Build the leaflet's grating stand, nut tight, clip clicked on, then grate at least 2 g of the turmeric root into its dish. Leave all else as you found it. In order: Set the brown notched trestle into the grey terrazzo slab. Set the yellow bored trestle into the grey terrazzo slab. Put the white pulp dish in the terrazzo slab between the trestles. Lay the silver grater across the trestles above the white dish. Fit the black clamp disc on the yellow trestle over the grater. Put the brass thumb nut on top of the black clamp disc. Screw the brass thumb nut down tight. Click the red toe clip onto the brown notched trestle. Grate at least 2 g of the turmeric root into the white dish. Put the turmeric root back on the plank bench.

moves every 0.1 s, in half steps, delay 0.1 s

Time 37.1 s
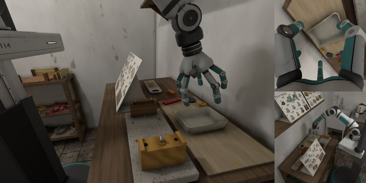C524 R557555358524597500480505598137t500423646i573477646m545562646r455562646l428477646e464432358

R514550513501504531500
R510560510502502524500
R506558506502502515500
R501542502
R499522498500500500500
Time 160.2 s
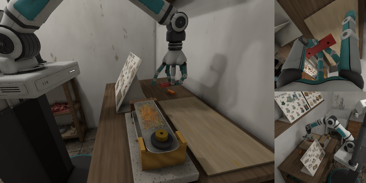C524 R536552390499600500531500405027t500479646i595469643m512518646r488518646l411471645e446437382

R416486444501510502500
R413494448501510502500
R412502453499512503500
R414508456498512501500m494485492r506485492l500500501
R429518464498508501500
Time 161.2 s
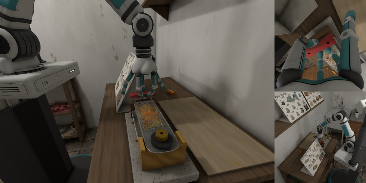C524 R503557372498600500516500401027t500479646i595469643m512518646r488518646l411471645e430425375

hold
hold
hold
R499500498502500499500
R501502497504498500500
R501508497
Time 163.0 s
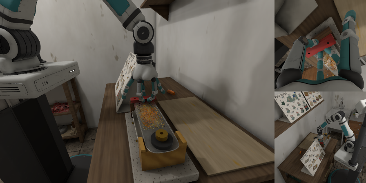C524 R504562372498600501517502402026t500479646i595469643m512517646r488517646l411471645e433427374

R497510499r510478486
R496512497
R499514498
R497518499
Rm487481486r514480486
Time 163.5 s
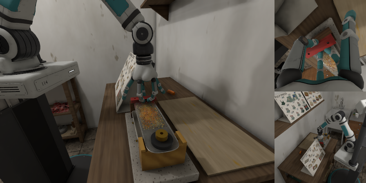C524 R504563372499600502518502402025t500479646i595469643m511517645r488517645l411471645e434427374

R499518498
hold
R499516498
R499510498
R498502497
R498498497
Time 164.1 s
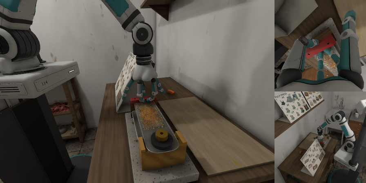C524 R504563372499600502518502402025t500479646i595469643m510518645r489517645l411471645e433427374

R499494498
R499490498
hold
R499490498
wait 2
R498494497t500514492i503499498m494489494r507489493
R498498497t500501500i501500500m500499500r500499500
Rt500499500m500501500r500501500
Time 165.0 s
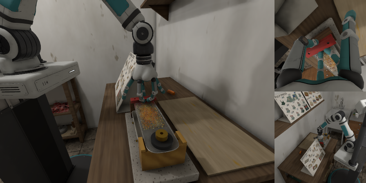C524 R504562372499600502518502402026t500478646i594469644m510518645r489518646l411471645e433426374

Rm501501500r499501500
Rt500500499
R497500499t500500499m501501500r499501500l498500499
Rt500496499i504499497m504504500r496504500l494498497
Rt500493499i510497493m506505500r495505500l487496492
Rt500494500i513496491m506504501r495505500l483494489
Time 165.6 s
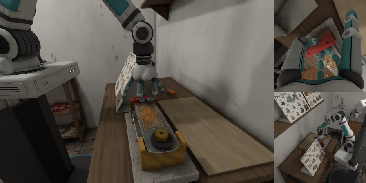C524 R504562372499600502518502402034t500474646i597469642m513521645r486521646l408470644e433426374

Ri512496490l485495490
Rt500499501i508497493l489496491
Ri507498494l494498494
R499490498i507498494m501501500l496499496
R499476498i504499496l496499496
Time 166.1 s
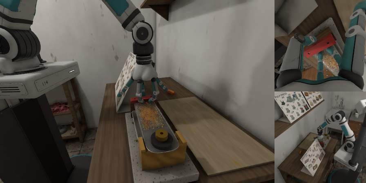C524 R504562372499600502518502402045t500469646i610464632m518524646r483525646l392465633e433426374

R510460492499500498500t500503500m498498500r501498500
R529450479499498494500t500503499m498498499
R548446480497488486500t500511496i499500500m494492497r505492497l498499498
R566440495495472475500t500502500i503499497m499499500r500499500l496499496
R572442522493460467500t500503499i503499497m499497499r502497499
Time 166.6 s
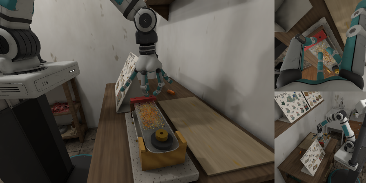C524 R512550369507600500525498403034t500476644i608465633m515521645r485521645l392465633e428423374

R566454544491454464500t500508497i501499499m496493497r505493497l499500499
R561466560488450463500t500499501i504499496m501501501r499501501l496498496
R555476570487450461500t500495502m502503502l496499496
R550484577486450462500i504499496l496499497
R546492582485448465500l496499496
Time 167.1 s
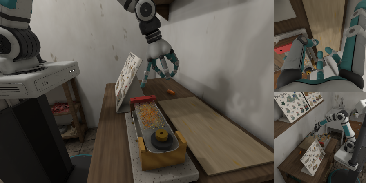C524 R531540384539592502560475424034t500475646i609465633m515520646r485521646l392465633e425422380

R545500589484448472500t500499501
R543506593483448482500l497499497
R542514596480446497500
R538520596477446513500
R535526595478448522500
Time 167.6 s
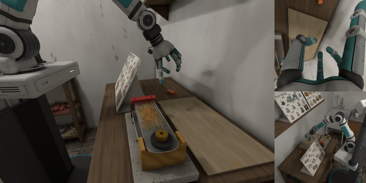C524 R544542409549587510584456468038t500473647i609465633m516522646r484522646l387464629e434428388

R532532590479450528500
R525540582478452531500
R521548575481454531500
R516556569483456530500
R510564559486458528500
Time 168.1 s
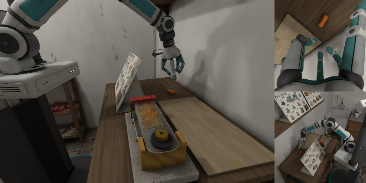C524 R551554432518598507597481517038t500473647i609465633m516522646r484522646l387464629e454451401

R505570545489462525500
R498572529492472518500
R493566516496484509500
R492548507499494503500
R496530500
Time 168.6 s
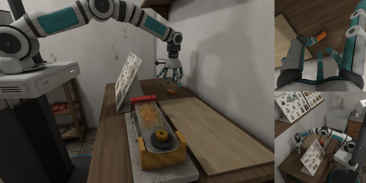C524 R551573442500600500590500543038t500473647i609465633m516522646r484522646l387464629e462473407

R499514498500500500500
hold
hold
R496500497
R499510498501496497500
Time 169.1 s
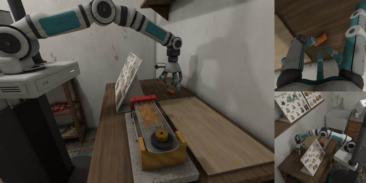C524 R551576442499600500590501543038t500473647i609465633m516522646r484522646l387464629e463474407

R503522496501492497500
R503532496499492498500
R501540497500494500500t500502499m499499500r501499500
R498536501t500506499m497496500r503497500
R497526499t500509500m495493500r505494500
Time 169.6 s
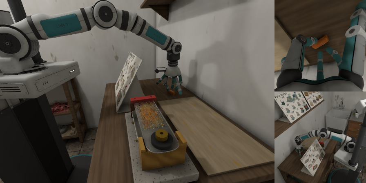C524 R552585442500600500588500548037t500474646i609465633m516521646r484521646l387464629e464481408

R496512497t500510500m494492500r506492500
Rt500503499m498497499r502497499l501500501
R499498498t500512493i501499499m493490494r507490494l504501504
Rt500521485i499500501m488483487r511484488l506502505
Rt500525483i496501503m486480485r513482486l506502505
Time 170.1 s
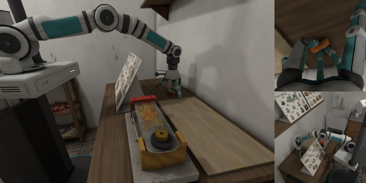C524 R552588442500600500588500548020t500482645i609465633m511515646r490515645l389464631e465482408

Rt500524483i494502505r512482487l506502505
Ri494502505l506502505
Ri494502504l506502505
Ri496501503l506502504
Rm489480486l505501503
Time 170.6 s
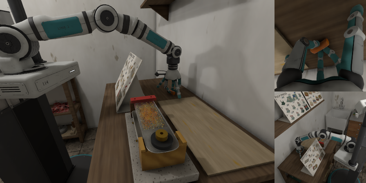C524 R552588442500600500588500548017t500484644i600467639m509514645r491514644l398467638e465482408

R496494497i497501502r510482488
R496482497i499500500l505501503
R498464497
R497444490500506500500i499501501l504502503
R496426477500516500500i496502503
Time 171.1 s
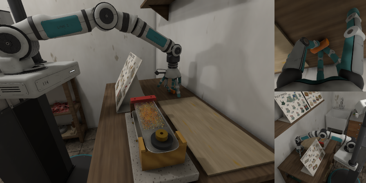C524 R552583441500600500588500547017t500484644i599468640m509514645r491514644l405469643e464477407

R493418456500530500500
R491418434500544500500i500500499l499500499
R485426417500552500500
R481438408501556502500t500523484i501500499m490479485
R473450403501558502500i496501502l501500500
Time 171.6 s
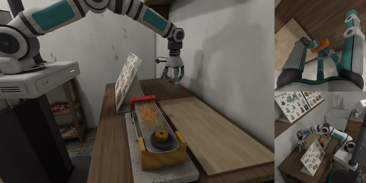C524 R549562426501600500599499513017t500484644i597469641m509514645r491514644l405470643e458456397

R466460402498558501500i494502503l503501501
R457466403498556501500r509481488
R451472404501556502500i496501502l504501502
R445478405501558502500
R441484407498558501500
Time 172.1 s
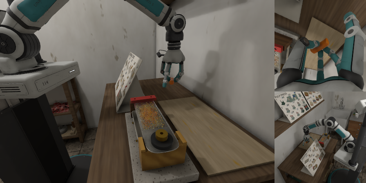C524 R539553399501600501591500459017t500484644i591471644m510514645r491514645l409471644e448440385

R438488409498558501500
R431490410501560502500
R428494412501560502500
R427498415498558501500
R426504417498558501500
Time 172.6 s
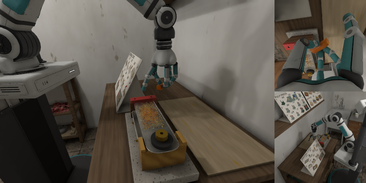C524 R521551375500600500555500416017t500484644i590471645m510514645r491514645l411471645e436429375

R427510422500556500500m490479485r508481487
R435516433500544500500
R447522447499530503500
R469526469499516503500
R487524489
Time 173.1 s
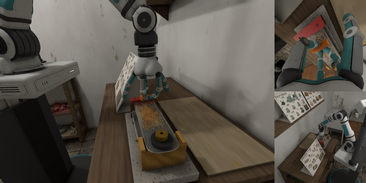C524 R505556358500600500517500401017t500483644i590471645m510514645r491514644l411471645e430425369

R495516496
hold
R497500499
Rm491478485r507480487
hold
hold
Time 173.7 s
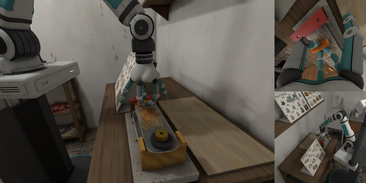C524 R504559357500600500517500401017t500483644i590471645m510513645r491514644l411471645e431426369

R500508500
R500516500501500497500
R499516498
R498510497
hold
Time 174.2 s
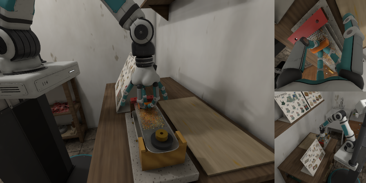C524 R504562357501600500516500401017t500483645i590471645m510513645r491513644l411471645e433427369

hold
R506502453m492479486r507481488
R513502408
R515502387
R511502400
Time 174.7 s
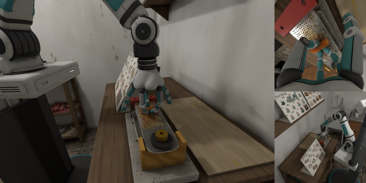C524 R507562342501600500516500401017t500483645i590471645m510513645r491513644l411471645e435429362

R498502480
R486502565
R480502607
R481502598
R495502519
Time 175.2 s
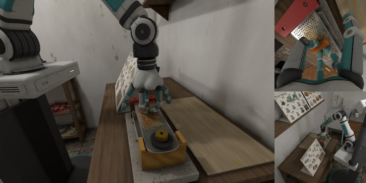C524 R505562353501600499517499401017t500483645i590471645m510513645r491513644l411471645e433427367

R508502436t500525483m493479486r506481489
R515502391
R511502400
R498500480
R486500565
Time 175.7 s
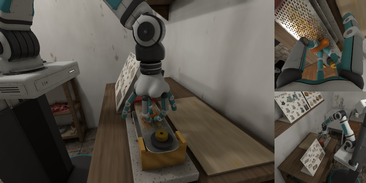C524 R507562337501600501516501401017t500483645i590471645m510513645r491513644l411471645e435430360

R481500609
R481500598
R495502519
R509502433
R515504391t501524484r505481489
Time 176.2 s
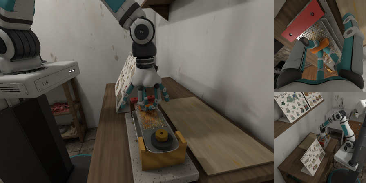C524 R506562348501600500517499401017t500483645i590471645m510513644r491513644l411471645e434428365

R514504394
R507502434
R500502475
hold
hold
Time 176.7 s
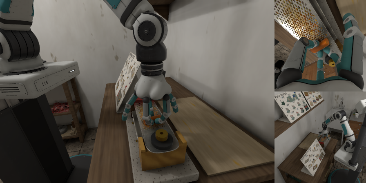C524 R508562334501600500517500401017t500482645i590471645m510512644r491513644l411471645e436431358

Rt501525482m494480487r504481489
R496502509
R489502550
R482504590
R479504610
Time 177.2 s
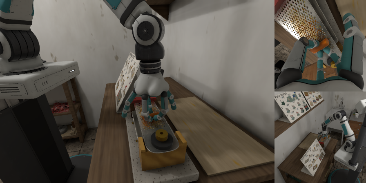C524 R507562343501600500517500401017t500482644i590471645m510512644r491513644l411471645e435429363

R483504592
R495504512
R508504429
R514504389
R512504406t501525483r503481489
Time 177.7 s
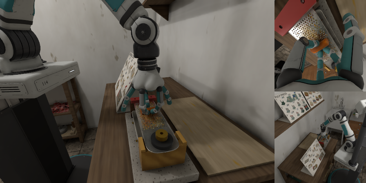C524 R507562341501600500517500401017t500482644i590471645m510512644r491513644l411471645e435430362

R499502489
R484500571
R478500608
R483500592
R496502509t501525483m495480488r502481490
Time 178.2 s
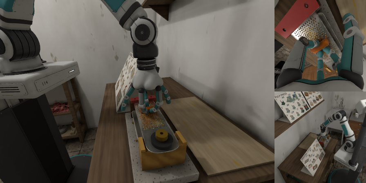C524 R505562354501600499517499401017t500482645i590471645m510512644r491513644l411471645e433427367

R508504429
R514504389
R512504406
R499504489
R486502570
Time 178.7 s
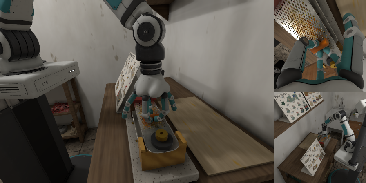C524 R508562338501600501516500401017t500482645i590471645m510512644r491513644l411471645e436430360

R478502608
R483502592
R495504512
R508506429
R514506389
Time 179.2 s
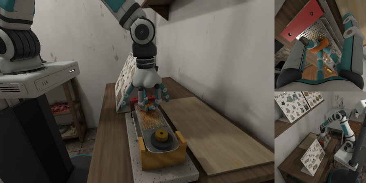C524 R506562347501600500517500401017t500482645i590471645m510512644r490512644l411471645e434428365

R511506405
R498504488
R484502571
R479502610t501526483m496480489r501481490
R483502592
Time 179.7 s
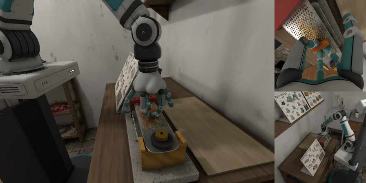C524 R506562349501600500516500401017t500482645i590471645m510512644r490512644l411471645e434428365

R496504509
R508506429
R514506389
R513506396
R507502439
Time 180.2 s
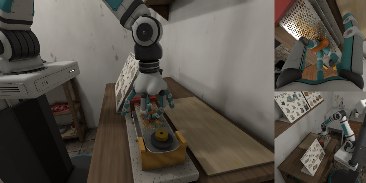C524 R508563336501600500516500401017t500482645i590471645m510512644r490512644l411471645e436431359

Rt501526482m497480489
R496500497
Rt501527481m498480489
hold
R495502516
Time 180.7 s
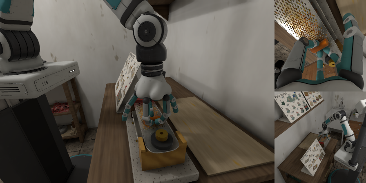C524 R508562333501600500517500401017t500482645i590471645m510512644r490512644l411471645e436431358

R487502560
R481504598
R478504613
R484506578
R498506492
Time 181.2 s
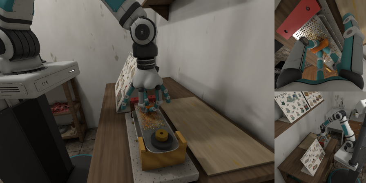C524 R505562354501600499517499401017t500482645i590471645m510512644r490512644l411471645e433427367

R510506419
R515506388
R508504420
R495502507
R483500580r501482491
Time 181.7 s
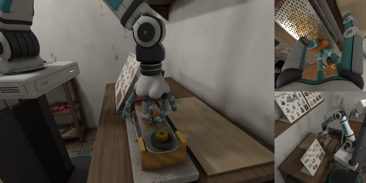C524 R507563339501600501516500401017t500482645i590471645m510512644r490512644l411471645e436430361

R479502610
R485502579
R498502492
R510504419
R515506388
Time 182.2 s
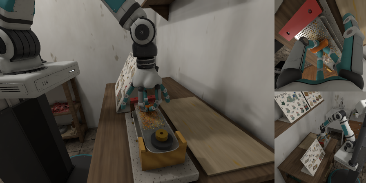C524 R506562346501600500517500401017t500482645i590471645m510512644r490512644l411471645e434429364

R510506419m499479489
R494504506
R483504580
R477504611
R485504579
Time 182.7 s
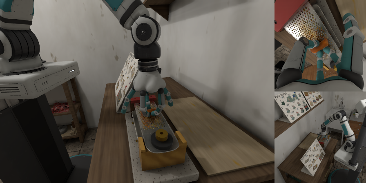C524 R505562350501600500516500401017t500482645i590471645m510512644r490512644l411471645e434428366

R498506492
R510504419
R515504388
R510504419
R494504506
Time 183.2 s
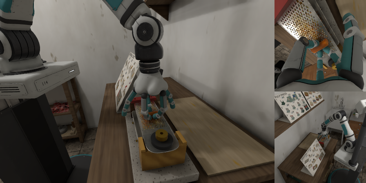C524 R508562337501600501517500401017t500482645i590471645m510512644r490512644l411471645e436431360

R483504580
R477502611
R485502579
R500502491
R510502416
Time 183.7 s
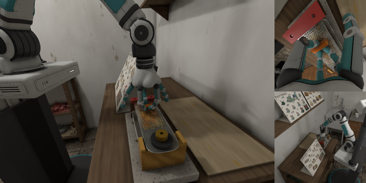C524 R505562352501600499517499401017t500482645i590471645m510512644r490512644l411471645e434428366

R514502387
R508504420
R495504507
R483502580
R479504610
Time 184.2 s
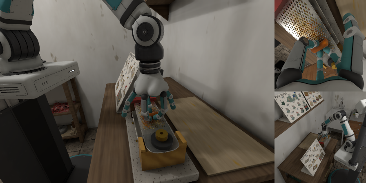C524 R506562344501600500517500401016t500482645i590471645m510512644r490512644l411471645e435429363

R485504579
R498504492
R510504419
R515504388t501527481m499480490r500483491
R510504419
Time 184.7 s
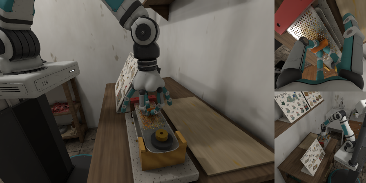C524 R507562340501600500517500401016t500482645i590471645m510512644r490512644l411471645e435430361

R496502505
R483502580
R478502613t501528479
R486502577t501527481
R499502489
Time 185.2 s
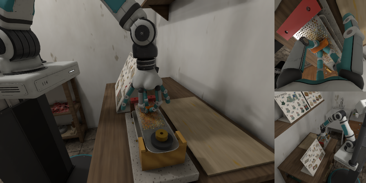C524 R505563354501600499517499401017t500483644i590471645m511512645r490512644l411471645e434428367

R510500416
R515500388
R510502419
R497504506
R485504579
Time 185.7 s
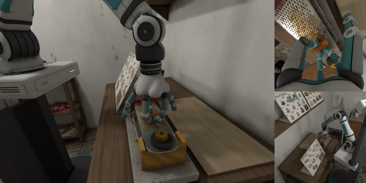C524 R507562339501600501516500401016t500483644i590471645m511512645r490512644l411471645e435430361

R479502610
R482502595
R489502550
hold
R497504499
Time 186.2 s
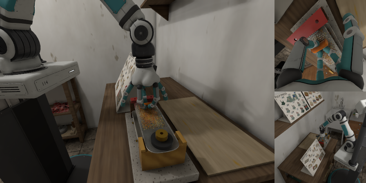C524 R504562357501600499517499401016t500483644i590471645m511512645r490512644l411471645e433427369

hold
hold
hold
hold
R497488499
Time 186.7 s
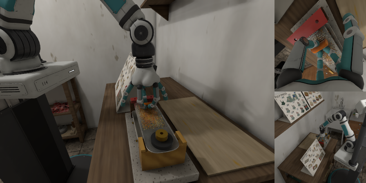C524 R504562357501600500517500401017t500483644i590471645m511512645r490513644l411471645e433427369

R499472503t501527481m498480489r500483492
R514458517500492500500
R533452534500480500500
R553460553500464500500
R566470569500450500500
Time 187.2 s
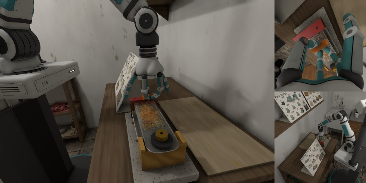C524 R511553364501600500531499405017t500483644i590471645m511512645r490513644l411471645e432426372

R571480577500444500500
R568488581502442499500
R566494582502442499500
R565496583502442499500
R564502586502442499500
